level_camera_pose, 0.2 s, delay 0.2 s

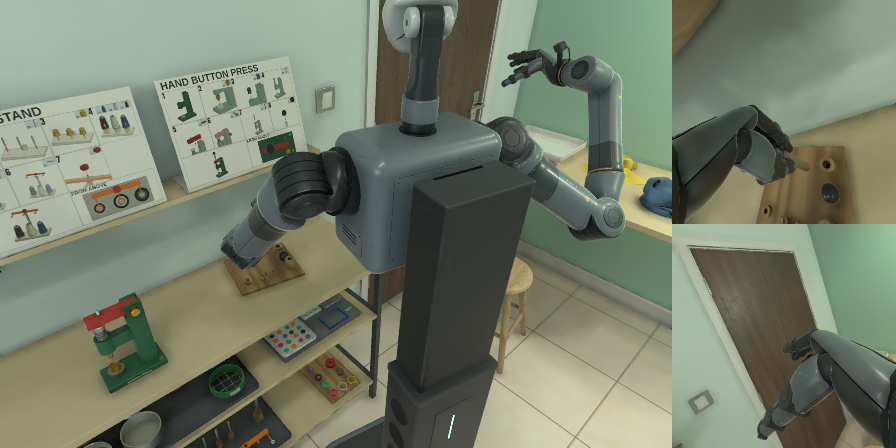R 474 310 1238, -77 42 49, 40 -29 87, 96, tips 17 -13 122, 29 106 124, 6 107 125, -18 107 121. L -228 784 1230, 2 100 1, 88 -1 -47, 7, tips 17 -34 123, 24 -58 124, 6 -56 124, -13 -42 57. Base. Camera 946, -1 54 84, 100 1 0
R619577560423542549540471587096t500500500i500500500m500500500r500500500 L443696557502600501588499453007t500500500i500500500m500500500r500500500 B500500500

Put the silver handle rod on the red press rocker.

R618577559424542549540471587096 L431688537504600502594497466000t502486496i499508497m500506498r500501500
